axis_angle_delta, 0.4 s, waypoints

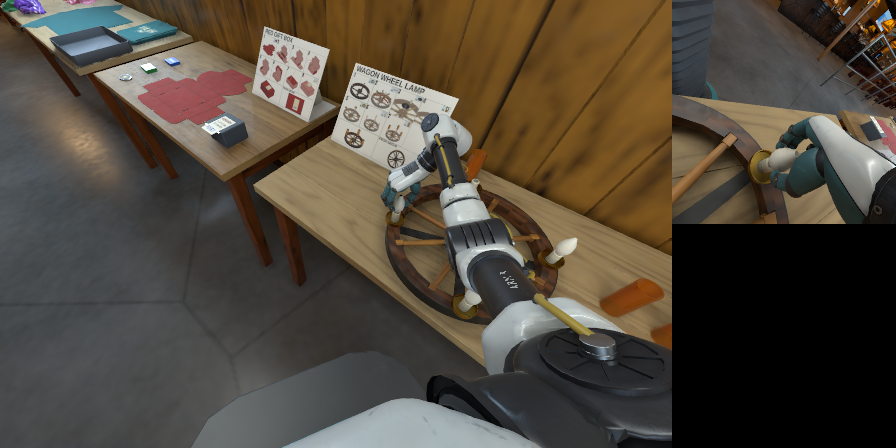R 515 -385 913, 0 0 -100, 16 99 0, 29, tips 15 23 124, 24 67 126, 6 68 126, -10 41 66, -22 39 60. Base. Camera 69 -30 1503, 58 -21 -78, -34 -94 0

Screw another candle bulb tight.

position: -0.1 0.0 -0.1; rotation: 0.00 -0.01 -1.00 43.0; gripper: 1.2; thumb: 0.1 1.5 -0.3; index: -0.1 -0.6 -0.2; middle: 0.0 -0.6 -0.2; ring: 0.0 0.0 -0.3; little: 0.1 0.0 -0.3
base: 0.0 0.0 0.0
